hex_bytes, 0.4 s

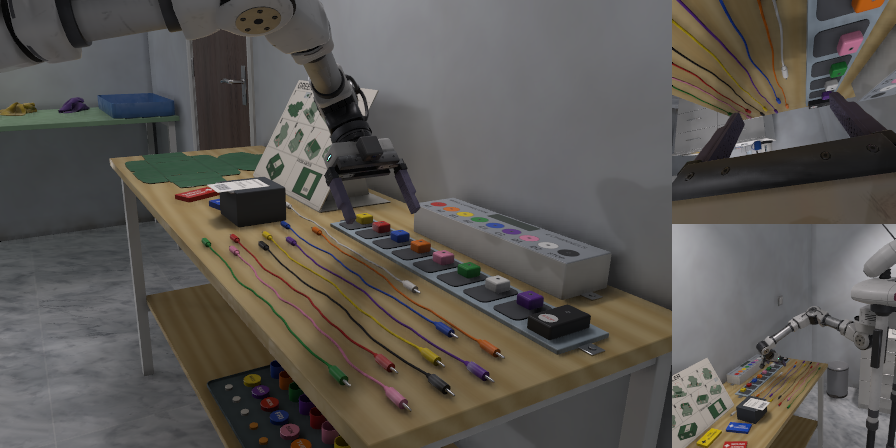R 74 256 904, 33 72 -61, 88 0 47, 110. Base. Camera 368, 0 30 96, 100 0 0

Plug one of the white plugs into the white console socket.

7E27EA82A8177DA7DB000800800800
